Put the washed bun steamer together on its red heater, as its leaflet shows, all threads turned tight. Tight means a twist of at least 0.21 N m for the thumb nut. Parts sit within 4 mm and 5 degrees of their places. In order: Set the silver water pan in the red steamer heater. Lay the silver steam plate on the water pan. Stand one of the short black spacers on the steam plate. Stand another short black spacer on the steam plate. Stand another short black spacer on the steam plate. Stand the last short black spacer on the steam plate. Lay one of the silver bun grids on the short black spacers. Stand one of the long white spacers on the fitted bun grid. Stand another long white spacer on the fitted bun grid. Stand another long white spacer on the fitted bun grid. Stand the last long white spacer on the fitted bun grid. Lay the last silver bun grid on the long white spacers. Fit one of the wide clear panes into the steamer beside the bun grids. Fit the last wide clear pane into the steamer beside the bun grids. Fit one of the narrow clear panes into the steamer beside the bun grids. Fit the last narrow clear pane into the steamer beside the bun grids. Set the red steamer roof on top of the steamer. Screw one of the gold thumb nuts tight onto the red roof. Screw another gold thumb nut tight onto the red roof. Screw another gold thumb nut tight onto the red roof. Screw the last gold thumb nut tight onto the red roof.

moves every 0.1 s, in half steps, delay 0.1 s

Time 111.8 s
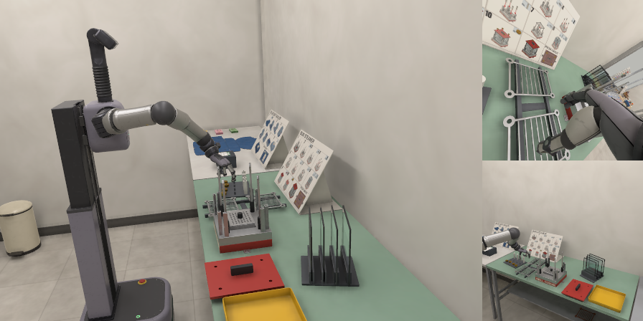C517 R474650666506600498568494427073t513496604i520582605m505582605r492534555e422566630

R470566506494584500500e523566574
R450554501494578502500e513558554
R444552497496568502500
R456556499496548502500
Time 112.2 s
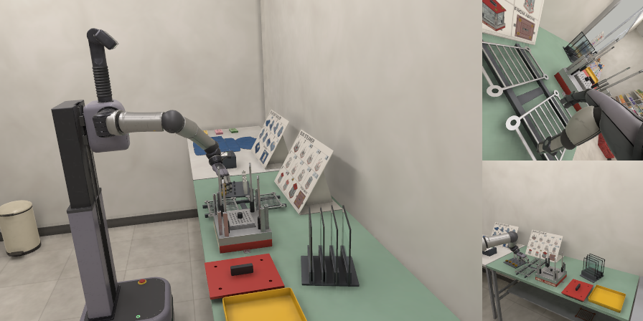C517 R469661666503600493530492405073t513496604i520582605m505582605r492534555e425576641

R472554498498528502500
R486540500
hold
R496508500500502500500
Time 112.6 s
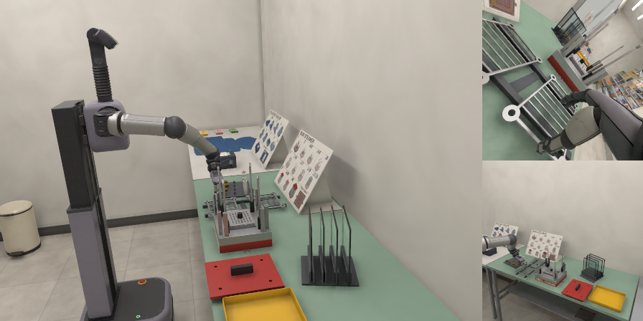C517 R465668666501600492518492402073t513496604i520582605m505582605r492534555e425582644

hold
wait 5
R500496500
hold
hold
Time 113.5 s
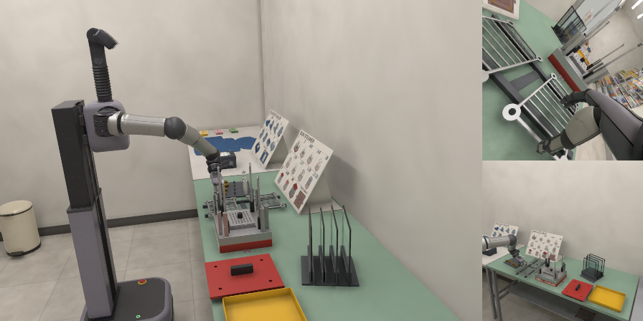C517 R465668666501600492518492402073t513496604i520582605m505582605r492534555e425582644

R498498500
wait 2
R498510502
R496522502
R496530502
